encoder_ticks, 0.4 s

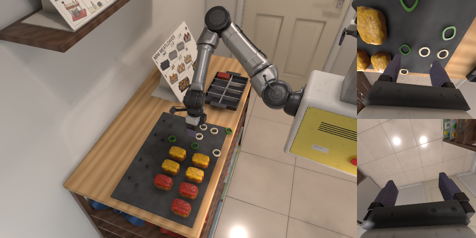R joints 104 8 -89 65 -78 98 -121, 598 5 300, 0 0 -100, 0 100 0, 94. L joints 136 49 84 138 92 49 -96, -53 528 101, 1 0 -100, 100 6 1, 68. Torso joints 411. Base. Camera -783 178 992, 60 36 -72, 47 -88 -5
3230,2136,1035,2791,1155,3166,666,94,3592,2609,3001,3617,3097,2610,951,68,411,0,0,2048

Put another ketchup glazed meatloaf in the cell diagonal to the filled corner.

3231,2136,1035,2791,1155,3166,666,94,3606,2789,2833,3568,3097,2747,801,68,411,0,0,2048
